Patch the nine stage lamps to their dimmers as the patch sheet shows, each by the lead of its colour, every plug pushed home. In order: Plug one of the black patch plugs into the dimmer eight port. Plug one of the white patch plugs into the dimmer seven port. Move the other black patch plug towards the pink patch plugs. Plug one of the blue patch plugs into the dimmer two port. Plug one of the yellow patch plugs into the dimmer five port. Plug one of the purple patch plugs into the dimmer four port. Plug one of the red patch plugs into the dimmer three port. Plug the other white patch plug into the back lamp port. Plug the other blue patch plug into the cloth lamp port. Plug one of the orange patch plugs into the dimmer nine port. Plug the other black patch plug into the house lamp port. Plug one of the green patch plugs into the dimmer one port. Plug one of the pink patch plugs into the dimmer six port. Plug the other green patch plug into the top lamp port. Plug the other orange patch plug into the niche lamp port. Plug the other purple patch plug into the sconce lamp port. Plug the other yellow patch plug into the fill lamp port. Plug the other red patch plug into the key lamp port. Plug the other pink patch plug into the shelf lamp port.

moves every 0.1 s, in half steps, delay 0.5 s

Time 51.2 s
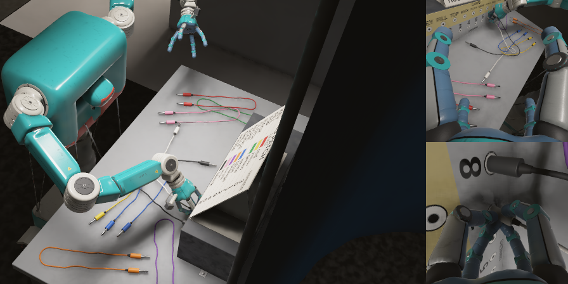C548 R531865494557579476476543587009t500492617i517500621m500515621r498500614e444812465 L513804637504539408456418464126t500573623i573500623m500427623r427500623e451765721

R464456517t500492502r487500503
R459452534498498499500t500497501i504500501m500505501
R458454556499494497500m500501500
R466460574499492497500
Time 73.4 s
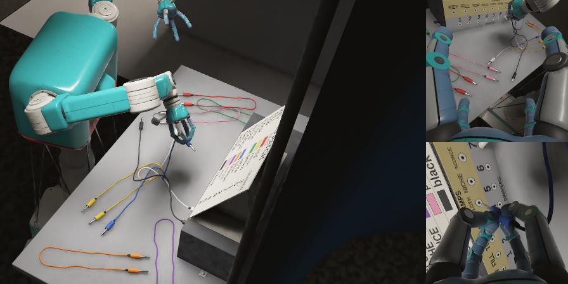C548 R524837550552568449515552584009t500494619i516500623m500516623r495500618e482761519 L497804659527539412467418454126t500573623i573500623m500427623r427500623e415765724

R561568531501488498500
R554568517
R539558506
R527542499
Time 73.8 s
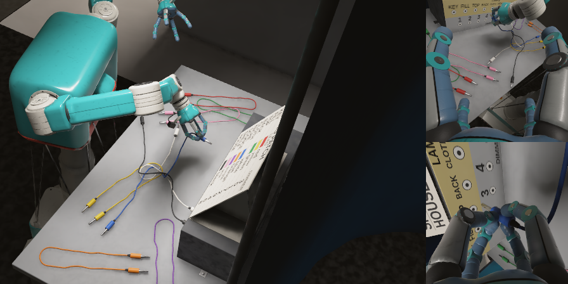C548 R538848563564568464492552585009t500494619i516500623m500516623r495500618e485771526 L497804659527539412467418454126t500573623i573500623m500427623r427500623e415765724

R512520497e499518508
R503504497
hold
hold
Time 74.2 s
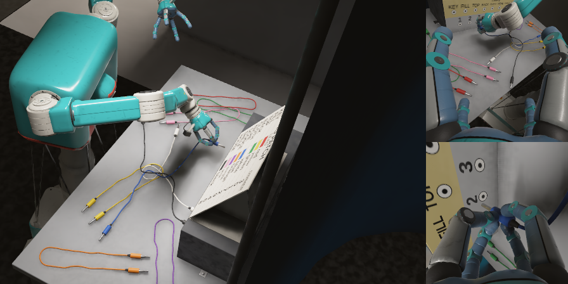C548 R550862568566568467488553584009t500494619i516500623m500516623r495500618e486786532 L498804659527539412467418454126t500573623i573500623m500427623r427500623e415765724

hold
hold
hold
R511494494501500498500
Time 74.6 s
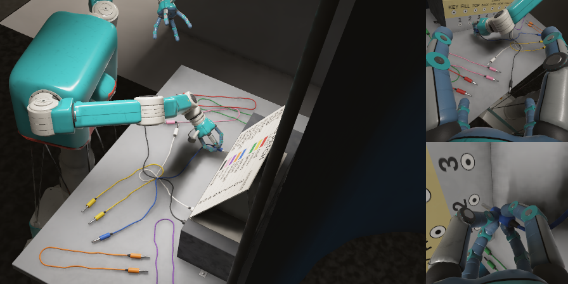C548 R552865567566568467488552584009t500494619i516500623m500516623r495500618e486789533 L497804659527539412467418454126t500573623i573500623m500427623r427500623e416765724

R522494490500500496500
R520496489
R511496494
R509496495
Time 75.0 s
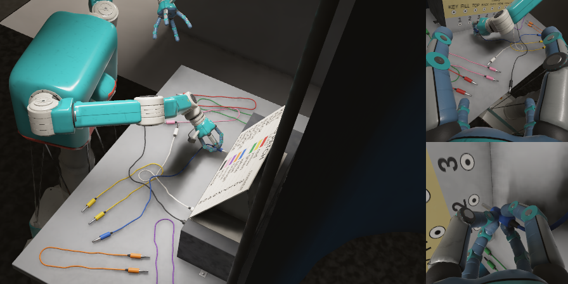C548 R552865567566568467488552584009t500494619i516500623m500516623r495500618e486789533 L498804659527539412467418454126t500573623i573500623m500427623r427500623e416765724

R508496497
R508496497
R505496498
hold
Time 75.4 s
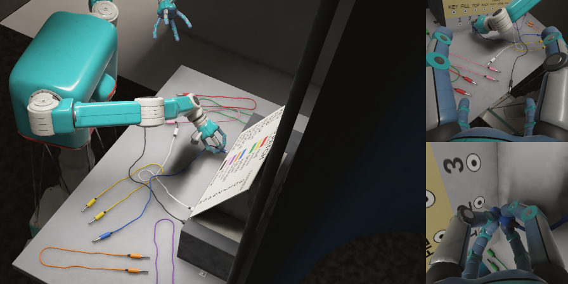C548 R555865565567567467489553584009t500494619i516500623m500516623r495500618e486790532 L498804659527539412467418454126t500573623i573500623m500427623r427500623e416765724

R500496500500502500500
hold
hold
hold
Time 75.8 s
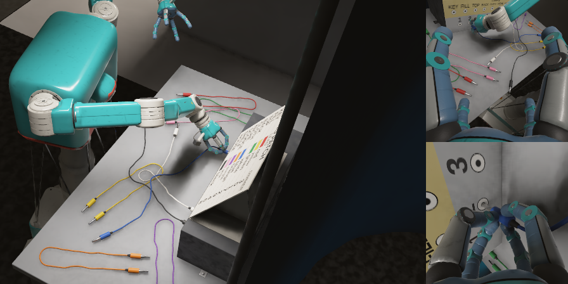C548 R557865564567567467489553584009t500494619i516500623m500516623r495500618e486791532 L498804659527539412467418454126t500573623i573500623m500427623r427500623e416765724

hold
hold
hold
hold
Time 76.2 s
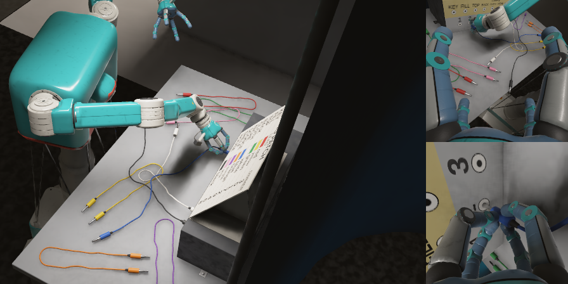C548 R558865564567567467489553584009t500494619i516500623m500516623r495500618e486791533 L498804659527539412467418454126t500573623i573500623m500427623r427500623e416765724

hold
hold
hold
R507496494t500510493i473500482m500474483r514500490
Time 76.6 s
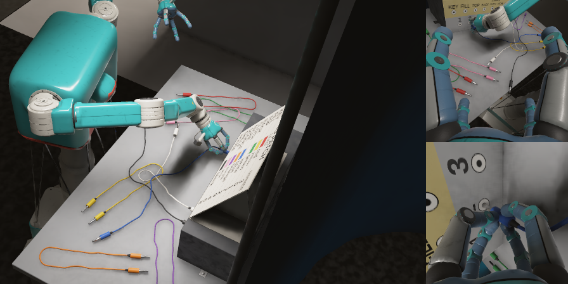C548 R558865564567567467489553584009t500494619i516500623m500516623r495500618e486791533 L498804659527539412467418454126t500573623i573500623m500427623r427500623e416765724

R516496489i472500481m500473482r515500489
R521496487t500511493i471500481r516500489
R526496485m500472482
R529496484i471500480m500472481
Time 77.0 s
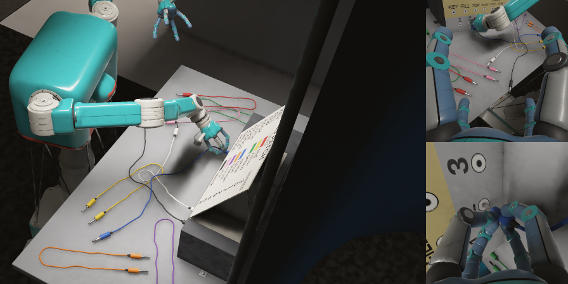C548 R558865564567567467489553584009t500494619i516500623m500516623r495500618e486791533 L498804659527539412467418454126t500573623i573500623m500427623r427500623e416765724

R529496482
R529496482m500473482
R524496484i471500481
hold
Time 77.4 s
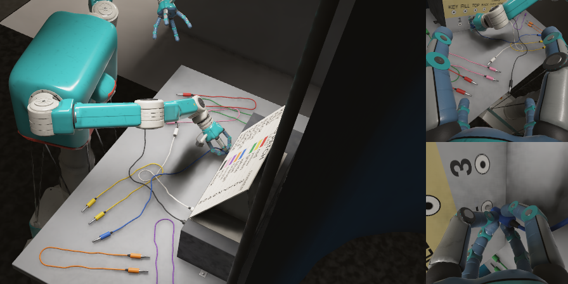C548 R561865563567567467489552584008t500494619i516500623m500516623r495500618e486793532 L497804659527539412467418454126t500573623i573500623m500427623r427500623e416765724

Rm500473483
hold
hold
R508496492t500508494i474500483m500476485r513500491
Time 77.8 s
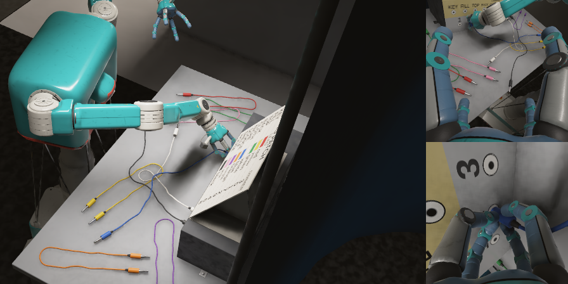C548 R564865561566567467488552584008t500494619i516500623m500515622r495500618e486794532 L497804659527539412467418454126t500573623i573500623m500427623r427500623e416765724

R497494497t500497500i487500493m500489494r500500499
R492490499t500484503i504500499m500505500r484500504
R488484503t500482504i510500500m500510501r479500505
R473470512t500484503i511500500m500511500e500464500
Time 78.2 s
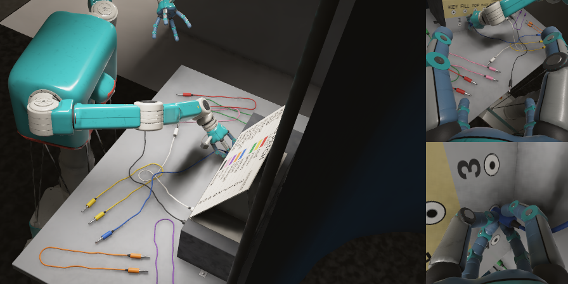C548 R564865561566568467488552584008t500494619i516500623m500515622r495500618e486794532 L497804659527539412467418454126t500573623i573500623m500427623r427500623e416765724

R458460517i510500500
R442458508506506502500i504500500m500503500r495500501
R429464493510516507500
R425470476515528511500i499500500
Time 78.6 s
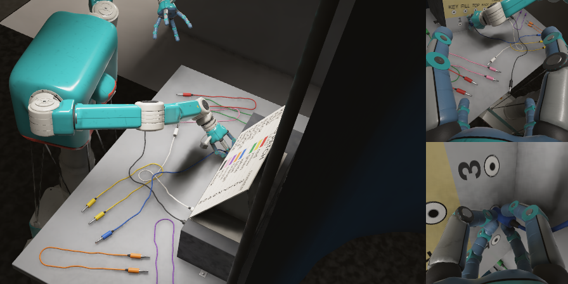C548 R563864561567567467489553584026t500482622i519500622m500521623r484500621e486792531 L498804659527539412467417454126t500573623i573500623m500427623r427500623e416765724

R426474466520536513500
R426478459520540515500e498468449
R427480453518542514500e497470453
R427482451516542513500e495472452
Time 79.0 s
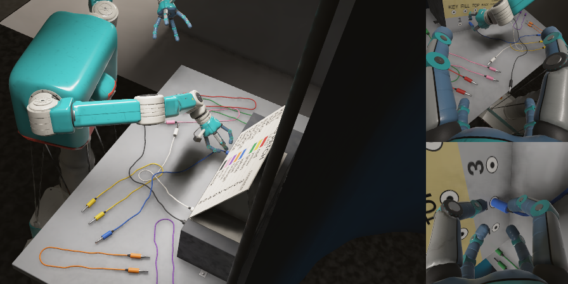C548 R553857563565568467492550586041t500473623i528500623m500528623r474500623e486781528 L498804659527539412467417454126t500573623i573500623m500427623r427500623e416765724

R428484449514542513500
R428488449511544514500
R429490447508544512500
R430490446506544511500
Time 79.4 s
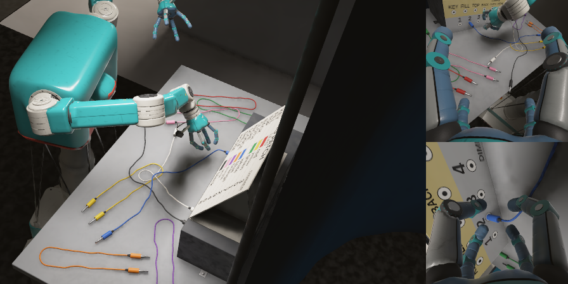C548 R536853556549578462511538592040t500473623i527500623m500527623r474500623e486774517 L498804659527539412467417454126t500573623i573500623m500427623r427500623e415765724

R431490444504544511500
R431492442502546510500
R431494444498546510500
R432494445496544509500e485490459
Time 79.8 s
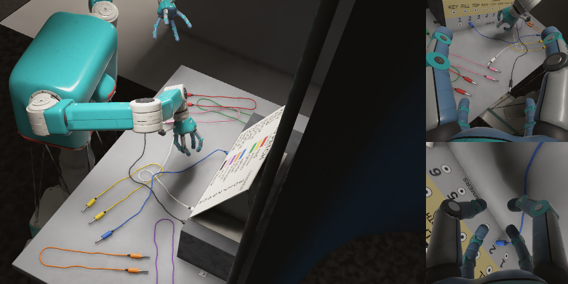C548 R520851545529586458537531588040t500473623i527500623m500527623r474500623e484770506 L498804659527539412467418454126t500573623i573500623m500427623r427500623e415765724

R433496443494544508500e483490458
R434498441492544508500e483496458
R434500441490544509500e483498460
R433502443488544508500e483502460
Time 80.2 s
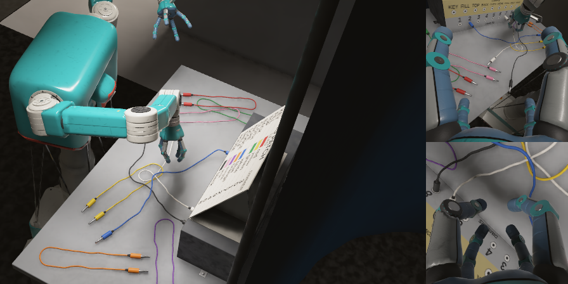C548 R503849531505588453565533569040t500473623i527500623m500527623r474500623e481769495 L498804659527539412467418454126t500573623i573500623m500427623r427500623e415765724

R435504444486542507500e483508460
R436510442482542507500e484510462
R438514442480542506500e486512468
R441518446480540506500e487514470
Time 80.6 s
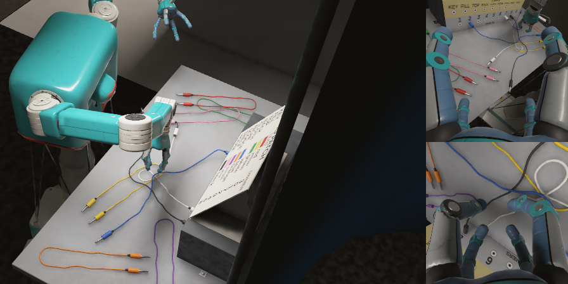C548 R488850519484585450581540543040t500473623i527500623m500527623r474500623e478767486 L498804659527539412467418454126t500573623i573500623m500427623r427500623e415765724

R446522448480536506500
R457528458485522504500
R469530471493510501500
R484518487
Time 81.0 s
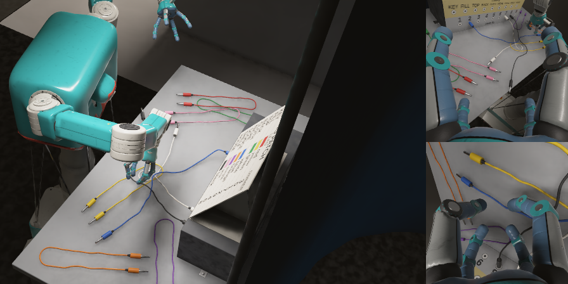C548 R475851508467579448587546515040t500473623i527500623m500527623r474500623e474769478 L497804659527539412467418454126t500573623i573500623m500427623r427500623e415765724

hold
hold
R500496500
hold
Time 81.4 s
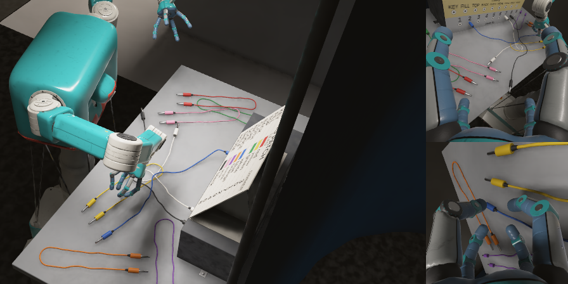C548 R463858498453571448586550489040t500473623i527500623m500527623r474500623e472774473 L498804659527539412467418454126t500573623i573500623m500427623r427500623e415765724

hold
R501496498
hold
hold
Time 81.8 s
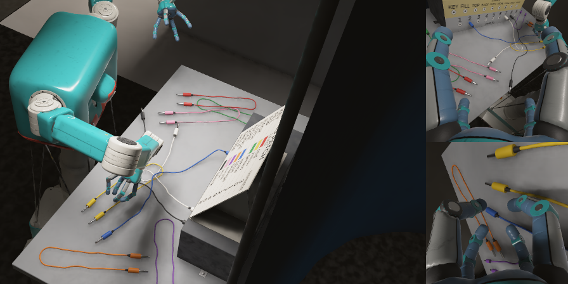C548 R463859497452571448586550489040t500473623i527500623m500527623r474500623e472774472 L498804659527539412467418454126t500573623i573500623m500427623r427500623e415765724

hold
R473510477500498500500
R447524455500496500500
R441542450500496500500
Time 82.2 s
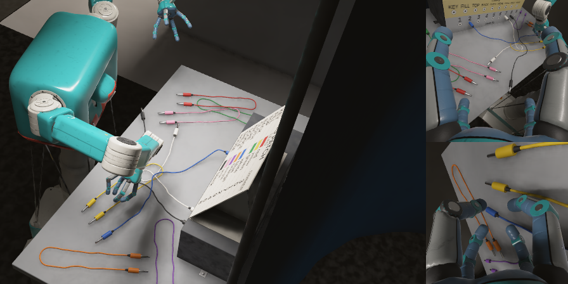C548 R463859497452571448586550489040t500473623i527500623m500527623r474500623e471774472 L497804659527539412467418454126t500573623i573500623m500427623r427500623e415765724

R454554460
R472552475
R486540487
R493522495
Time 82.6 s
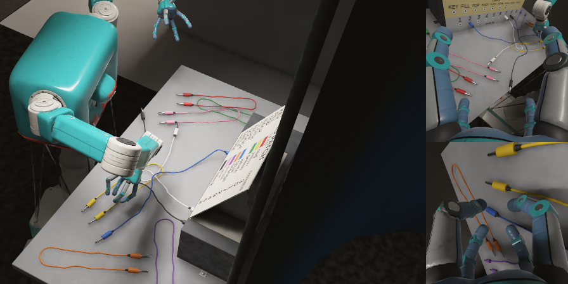C548 R457862492453571447586550490040t500473623i527500623m500527623r474500623e469775468 L498804659527539412467417454126t500573623i573500623m500427623r427500623e415765724

hold
hold
Ri501500501
Rt500504500i498500501m500497501r504500500
